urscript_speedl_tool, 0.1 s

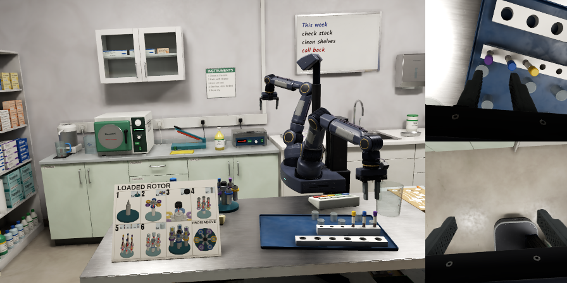R 412 267 2612, -2 96 28, 100 0 7, 110. L 634 525 1360, 0 100 -10, -100 0 -6, 36. Base. Camera 690, -1 19 98, 100 4 0

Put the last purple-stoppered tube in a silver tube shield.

speedl(in_tool([0.000, 0.000, 0.000, 0.00, 0.00, 0.00]), a=5) # right
rq_move(0) # right
speedl(in_tool([0.021, -0.033, 0.068, 0.06, -0.04, -0.08]), a=5) # left
rq_move(171) # left
set_base([0.000, 0.000, 0.00])
